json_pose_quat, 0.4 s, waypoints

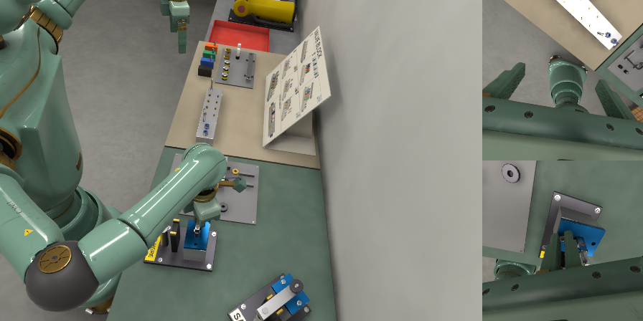R 496 -288 967, -2 -6 -100, 28 -96 5, 8. L 466 240 1146, 0 0 -100, 17 -98 0, 110. Base. Camera 447 -652 1653, 20 61 -76, 98 -16 13
{"right": {"position": [0.496, -0.288, 0.967], "rotation": [0.029, 0.989, 0.141, -0.012], "gripper": 0.008}, "left": {"position": [0.466, 0.240, 1.146], "rotation": [0.001, 0.996, 0.087, -0.001], "gripper": 0.110}, "base": [0.000, 0.000, 0.000]}

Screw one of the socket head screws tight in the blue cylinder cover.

{"right": {"position": [0.494, -0.289, 0.967], "rotation": [0.029, 0.949, -0.314, 0.001], "gripper": 0.000}}
